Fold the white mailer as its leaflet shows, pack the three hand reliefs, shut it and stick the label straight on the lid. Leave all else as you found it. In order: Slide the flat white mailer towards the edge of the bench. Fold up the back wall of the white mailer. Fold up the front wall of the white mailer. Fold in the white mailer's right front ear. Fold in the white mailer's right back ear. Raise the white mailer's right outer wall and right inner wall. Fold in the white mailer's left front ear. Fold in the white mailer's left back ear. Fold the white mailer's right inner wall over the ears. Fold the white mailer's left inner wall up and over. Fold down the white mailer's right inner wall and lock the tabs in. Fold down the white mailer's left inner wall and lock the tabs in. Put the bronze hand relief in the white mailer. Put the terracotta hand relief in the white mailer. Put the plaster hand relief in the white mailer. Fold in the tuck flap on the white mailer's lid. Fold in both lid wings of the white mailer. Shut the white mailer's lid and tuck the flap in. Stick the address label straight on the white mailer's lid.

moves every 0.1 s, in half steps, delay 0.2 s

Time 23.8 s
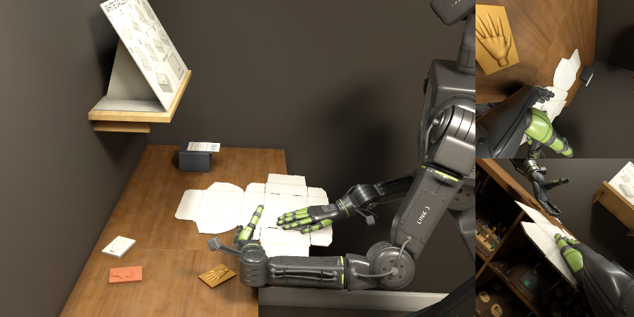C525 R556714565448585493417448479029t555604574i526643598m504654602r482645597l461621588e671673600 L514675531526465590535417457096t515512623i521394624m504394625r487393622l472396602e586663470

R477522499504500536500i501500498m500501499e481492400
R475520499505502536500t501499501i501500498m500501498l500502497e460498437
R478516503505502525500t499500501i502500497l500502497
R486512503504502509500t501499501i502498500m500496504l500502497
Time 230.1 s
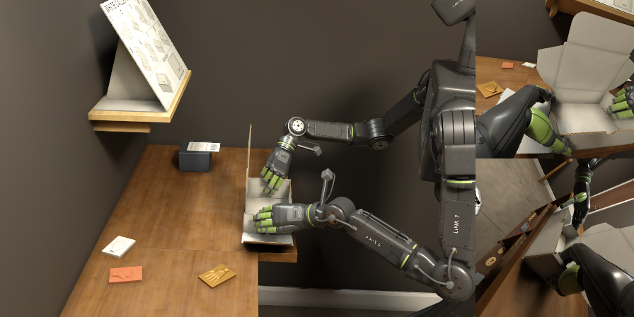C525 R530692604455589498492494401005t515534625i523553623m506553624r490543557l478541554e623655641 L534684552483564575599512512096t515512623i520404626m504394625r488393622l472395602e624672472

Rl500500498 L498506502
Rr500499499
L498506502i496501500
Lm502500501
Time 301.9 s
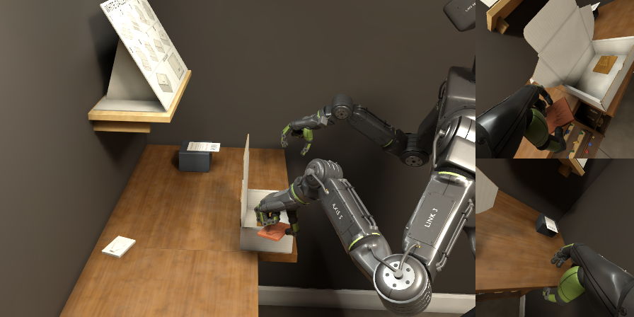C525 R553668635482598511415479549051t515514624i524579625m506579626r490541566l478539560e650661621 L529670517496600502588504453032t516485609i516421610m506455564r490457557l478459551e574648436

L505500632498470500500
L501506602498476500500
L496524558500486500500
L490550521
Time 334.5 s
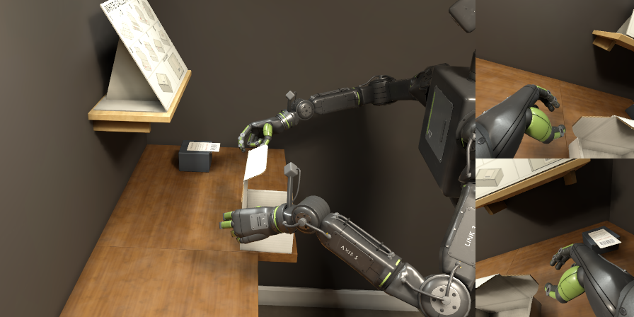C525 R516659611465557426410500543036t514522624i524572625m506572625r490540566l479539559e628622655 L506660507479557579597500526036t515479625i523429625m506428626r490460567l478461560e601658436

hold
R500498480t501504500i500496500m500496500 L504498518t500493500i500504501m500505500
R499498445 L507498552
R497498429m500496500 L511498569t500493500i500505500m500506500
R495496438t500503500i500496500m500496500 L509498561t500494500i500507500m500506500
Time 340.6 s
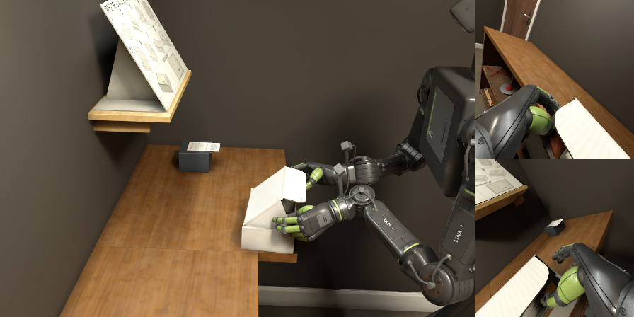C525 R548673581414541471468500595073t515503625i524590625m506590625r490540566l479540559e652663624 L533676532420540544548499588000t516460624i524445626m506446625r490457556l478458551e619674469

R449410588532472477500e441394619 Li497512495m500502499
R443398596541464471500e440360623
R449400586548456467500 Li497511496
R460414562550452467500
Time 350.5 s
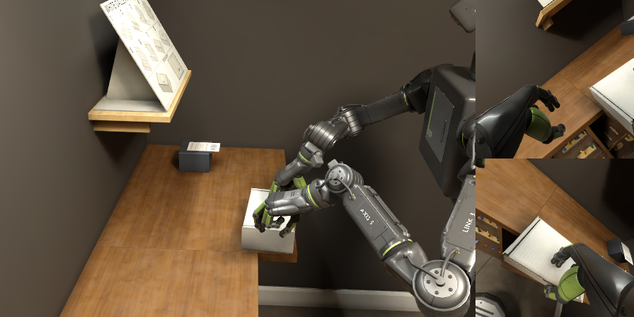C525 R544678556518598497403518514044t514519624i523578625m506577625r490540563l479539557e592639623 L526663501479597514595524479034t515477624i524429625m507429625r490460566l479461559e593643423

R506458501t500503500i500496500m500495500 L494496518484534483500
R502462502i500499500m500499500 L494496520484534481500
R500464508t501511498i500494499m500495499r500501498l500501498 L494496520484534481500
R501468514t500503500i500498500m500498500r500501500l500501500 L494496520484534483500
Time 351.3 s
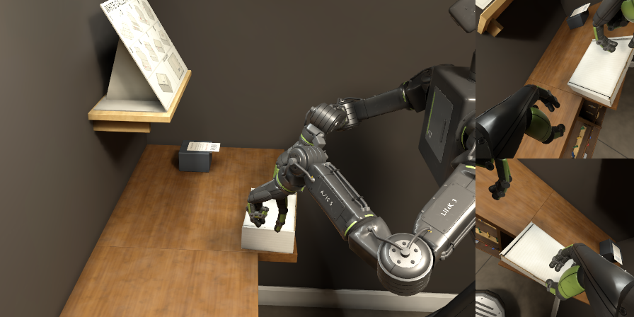C525 R544665561518598497403518514021t516531623i523566625m506567625r490541565l478540558e591633627 L523663508507599493575490435034t515477624i524429625m507429625r490460566l479461559e576633433

R497488523m500501500 L498498511490518490500
R502494508 L501498504497506497500
hold
hold
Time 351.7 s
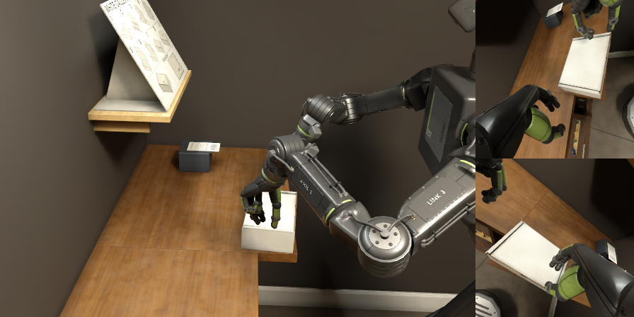C525 R543663567518598497403519514030t515525624i523569626m506569625r490540566l478539559e593631630 L523663510514598484563479425034t515477624i524429625m507429625r490460566l479461559e570631438

hold
hold
R502500502
hold
hold
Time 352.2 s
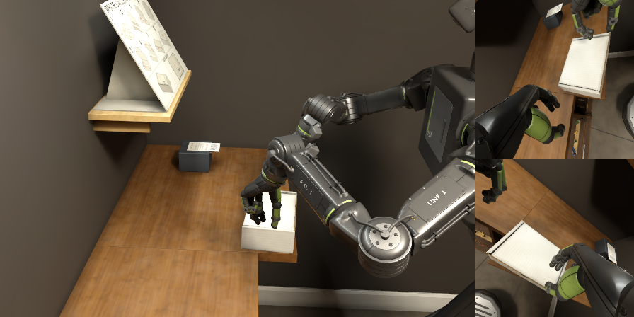C525 R543663567518598497403519514030t515525624i523569626m506569625r490540566l478539559e593631630 L523663510514598484563479425034t515477624i524429625m507429625r490460566l479461559e571631438

hold
B503497496
B509488487
B515480478
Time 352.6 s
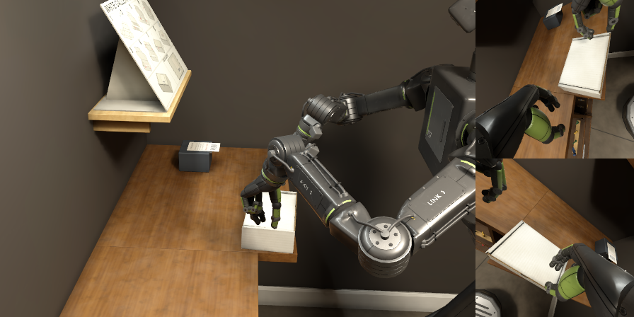C525 R543663567518598497403518514030t515525624i523569626m506569625r490540566l478539559e593631631 L522663510513598484563479425034t515477624i524429625m507429625r490460566l479461559e570631439

B516479477
B510488487
hold
hold
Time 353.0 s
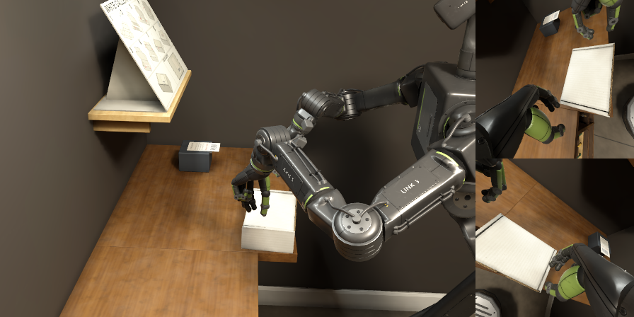C525 R540664584519598495404519520030t515525624i523569626m506569625r490540566l478539559e594631643 L516663529513598483558478422034t515477624i524429625m507429625r490460566l479461559e560631452

hold
hold
hold
hold
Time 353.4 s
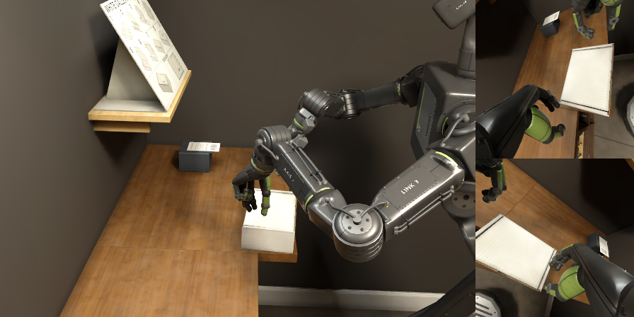C525 R541662580518598497404518519030t515525624i523569626m506569625r490540566l478539559e594631642 L518663524512598484559480422034t515477624i524429625m507429625r490460566l479461559e561631451

hold
hold
hold
hold
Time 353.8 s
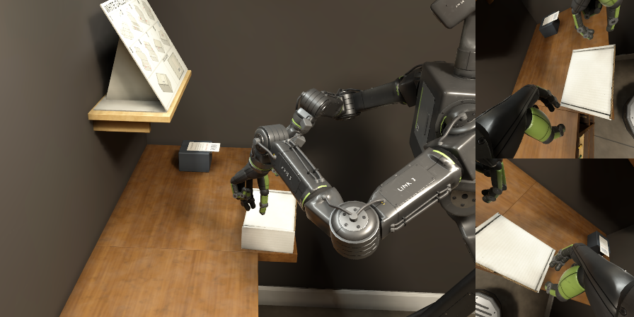C525 R541663582518598496404519519030t515525624i523569626m506569625r490540566l478539559e594631642 L517663526513598483559479422034t515477624i524429625m507429625r490460566l479461559e560631452

R498498500
R490498500497502505500 L500498502
R478498501492504510500
R464498504487506515500e513516501
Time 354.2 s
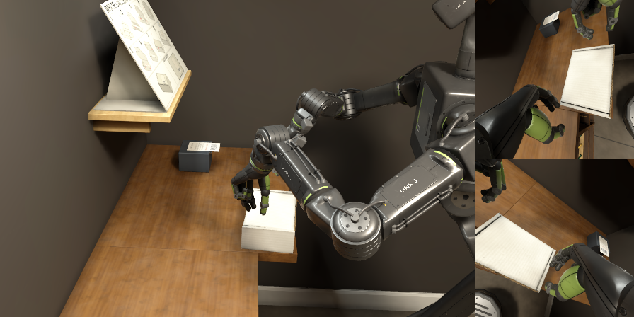C525 R540663581517598495404517520030t515525624i523569626m506569625r490540566l478539559e594631642 L517663526513598483559479422034t515477624i524429625m507429625r490460566l479461559e561631451

R451494508484506520500e516522501
R440492515483508526500e520522500
R430490525482512532500e525524501
R424488538481512537500e529528502
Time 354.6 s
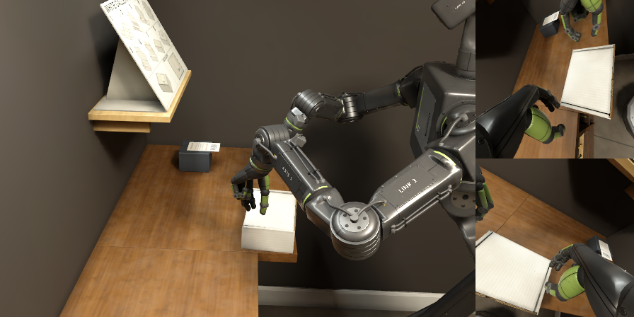C525 R528662582502599483403506523030t515524624i523569626m506569625r490540566l478539559e598635642 L517663526513598483559479422034t515477624i524429625m507429625r490460566l479461559e560631452

R421486553484512540500e533532503
R423484571489514543500e537532500
R430486586493514546500e541532500
R441488600498514547500e545532501
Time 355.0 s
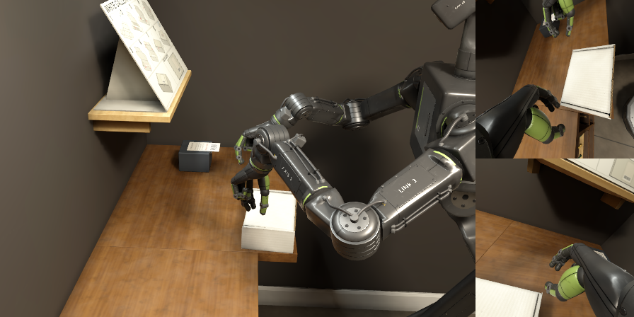C525 R509659593472592473408482534030t515524624i523569626m506570625r490540566l478539559e605642643 L517663526513598483559479422034t515477624i524429625m507429625r490460566l479461559e560631452

R456490611506512546500e547532500
R472494618511510545500e549530500
R488500619517508539500e551528497
R504506616522506536500
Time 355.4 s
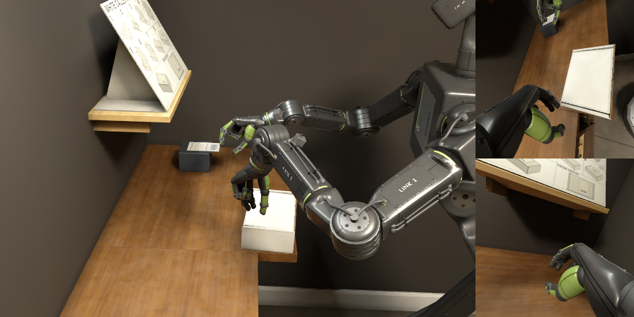C525 R497657617441578478422452540030t515524624i523569626m506570625r490540566l478539559e615648644 L517663526513598483559479422034t515477624i524429625m507429625r490460566l479461559e560631452

R518512606525504531500
R530520594528500525500
R538524584528498519500
R542526571527496513500
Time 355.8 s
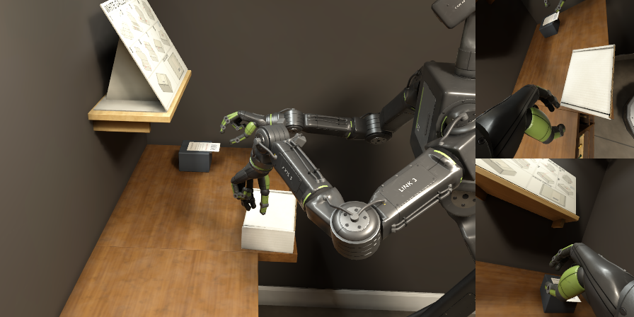C525 R499660642424564493437428531030t515524624i523569626m506570625r490540566l478539559e627652644 L517663526513598483559479422034t515477624i524429625m507429625r490460566l479461559e561631452

R543526558524494509500
R543526548524492507500
R541526538519492504500
R536522527515494501500e522506497
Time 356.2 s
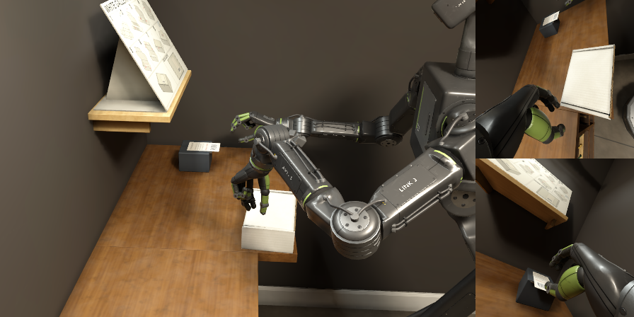C525 R508666657419558501442419513030t515524624i523569626m506570625r490540566l478539559e635654644 L517663526513598483559479422034t515477624i524429625m507429625r490460566l479461559e560631452

R528516519512496499500
R519510510508496500500
R509504504
hold
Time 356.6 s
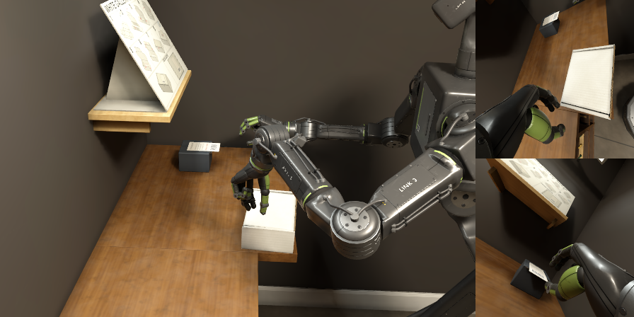C525 R514670662418557503443418503030t515524624i523569626m506570625r490540566l478539559e639655644 L517663526513598483559479422034t515477624i524429625m507429625r490460566l479461559e560631452

hold
hold
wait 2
R502494498
R502492498
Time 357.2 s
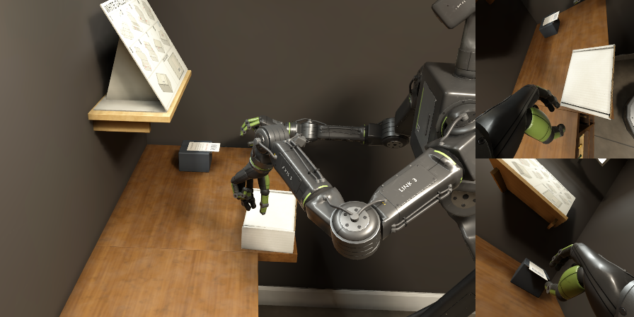C525 R514670662418557503443418503030t515524624i523569626m506570625r490540566l478539559e639655644 L517663526513598483559479422034t515477624i524429625m507429625r490460566l479461559e560631452

hold
hold
hold
R484508499 L503502503
R463520500 L504504509
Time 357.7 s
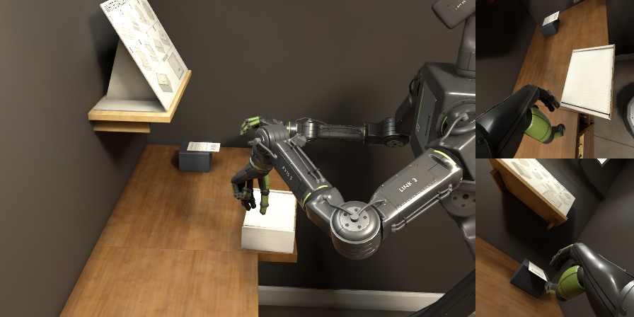C525 R514670662418557503443418503030t515524624i523569626m506570625r490540566l478539559e639655644 L517663526513598483559479422034t515477624i524429625m507429625r490460566l479461559e560631452

R455524499 L504506511
R457524501 L504506511
R459522498 L504506511
R461520500 L504504509
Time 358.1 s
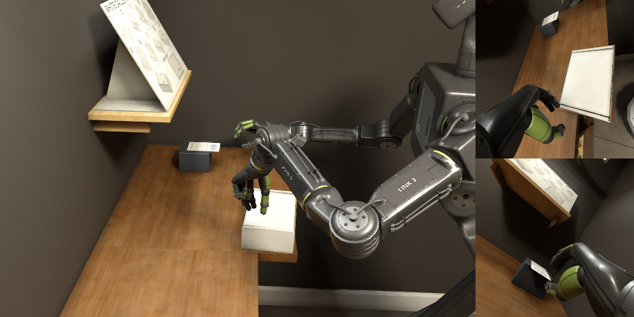C525 R506675662418557503443418503030t515524624i523569626m506570625r490540566l478539559e628656640 L517664528513598483559479422034t515477624i524429625m507429625r490460566l479461559e560632453

R477510499 L505500505
hold
hold
L502498498
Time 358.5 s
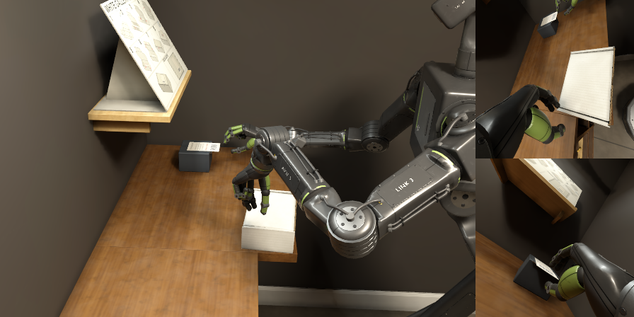C525 R499679662418557503443418503030t515524624i523569626m506570625r490540566l478539559e621656637 L518665530513598483559479422034t515477624i524429625m507429625r490460566l479461559e560632455

R502498500
hold
R493498497
R479498498
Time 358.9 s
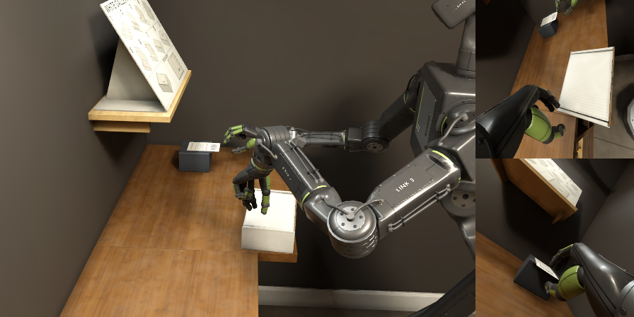C525 R499679663418557503443418503030t515524624i523569626m506570625r490540566l478539559e621656637 L518665530513598483559479422034t515477624i524429625m507429625r490460566l479461559e560632455

R469500498
R467500501
R469500500
R469500500
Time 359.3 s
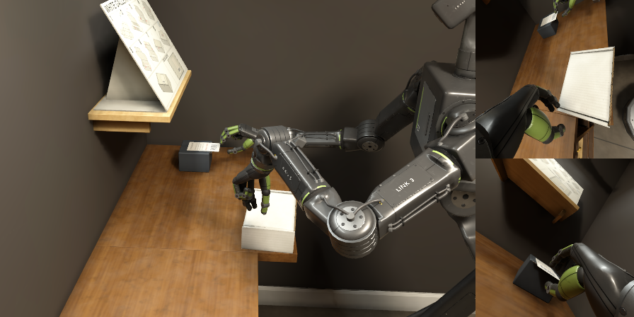C525 R494679663418557503443418503030t515524624i523569626m506570625r490540566l478539559e613654635 L518665530513598483559479422034t515477624i524429625m507429625r490460566l479461559e560632455

R477500499
R489498498
hold
hold
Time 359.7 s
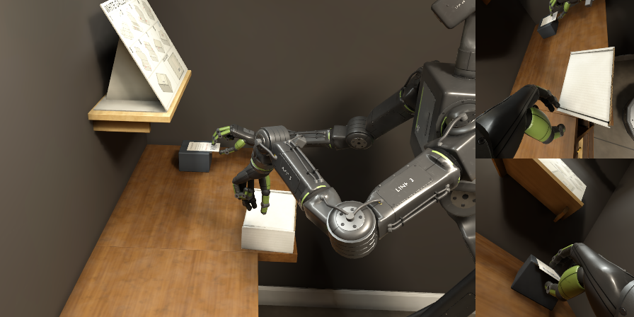C525 R488680663418557503443418503030t515524624i523569626m506570625r490540566l478539559e606651634 L518665530513598483559479422034t515477624i524429625m507429625r490460566l479461559e560632455

hold
hold
hold
R504498499
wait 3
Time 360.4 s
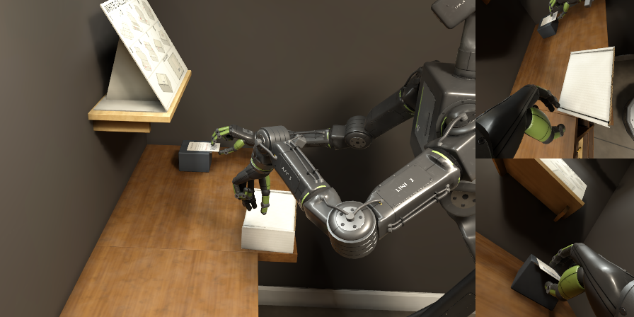C525 R488680663418557503443418503030t515524624i523569626m506570625r490540566l478539559e606651634 L518665530513598483559479422034t515477624i524429625m507429625r490460566l479461559e560632455

Rt500506500i500494500m500495500
hold
Ri500493500m500495500
Rt500505500i500493500m500495500
Rt500504500i500493500m500495500
Rt500505500i500493500m500495500
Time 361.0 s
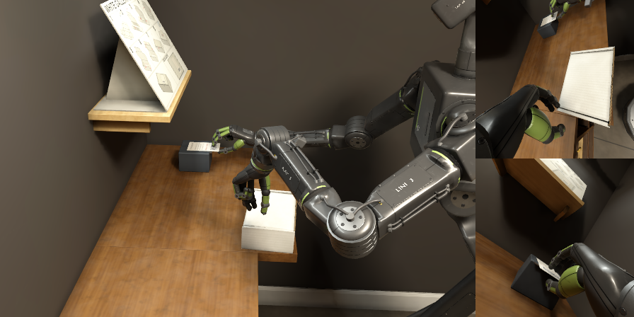C525 R488680663418557503443418503018t515530624i523562626m506564625r490540566l478539559e606651634 L518665530513598483559479422034t515477624i524429625m507429625r490460566l479461559e560632455

Rt500505500i500493500m500495500
Rt500505500i500493499m500495500
Rt500505500i500498499m500495500
Rt500501500m500494500
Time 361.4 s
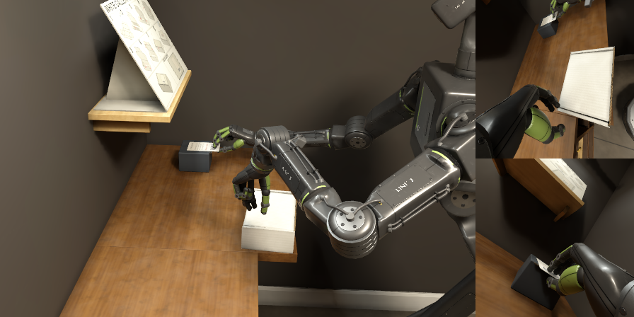C525 R488680663418557503443418503006t515536625i524555627m506558626r490540566l478539559e606651634 L518665530513598483559479422034t515477624i524429625m507429625r490460566l479461559e560632455

Rt500503498i499495498m500499499
Rt501509497i498492498m500497498r500500499l501500499
Rt501515495i498491497m499495496r500500497l501500497
Rt501516495i498490497m499493497
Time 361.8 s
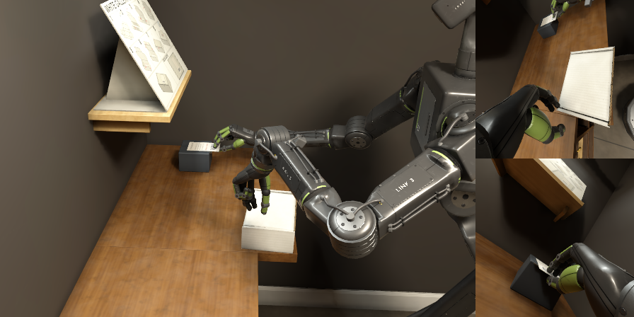C525 R488680663418557503443418503003t515536625i524554626m507555626r490540566l478539559e606651634 L518665530513598483559479422034t515477624i524429625m507429625r490460566l479461559e560632455

Rm499494497r500500497l501500497
Rr499500497l500500498
Rt501513495m500494497l500500498
Rr500500497l500500498
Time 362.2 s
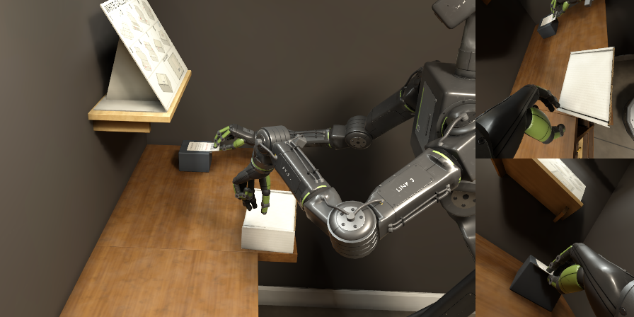C525 R488679663418557503443418503000t515539624i525553626m506554625r491540562l479539556e606651634 L518665530513598483559479422034t515477624i524429625m507429625r490460566l479461559e560632455

Rl500501498
Rr500501497l500501498
hold
Rr500501498l500501498
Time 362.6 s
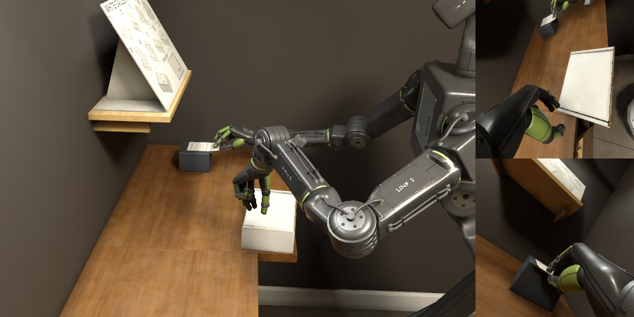C525 R488679663418556503444417503000t516539624i525553626m506554625r490540559l479540553e606651634 L518665530513598483559479422034t515477624i524429625m507429625r490460566l479461559e560632455

hold
hold
R503490495i497490496r499501499l500501499
R507476496502500500500
R512462498501500504500
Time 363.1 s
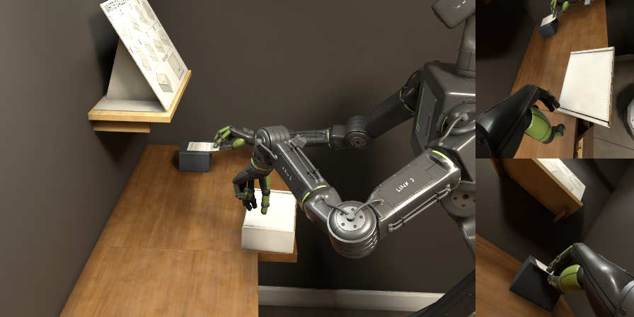C525 R488679663418557503443418503000t515540624i525552626m506553624r490542557l478541551e607651634 L518665530513598483559479422034t515477624i524429625m507429625r490460566l479461559e560632455

R522446497501500506500
R532432497502500508500
R542426497500500510500
R548438494500500508500
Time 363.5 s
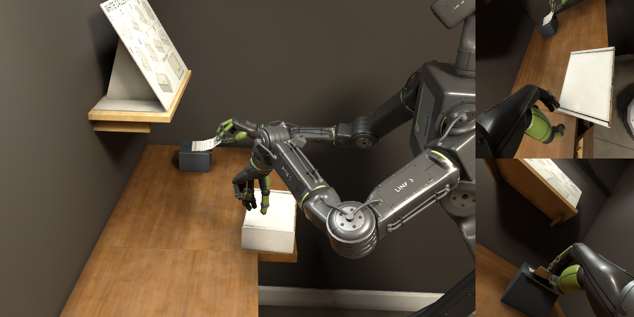C525 R492668663416554504446416502000t515541623i524550625m506553624r490542556l478542551e616653639 L518665530512598483559479422034t515477624i524429625m507429625r490460566l479461559e560632454

R551456489
R555472478500500502500
R558482463500502502500
R562488446
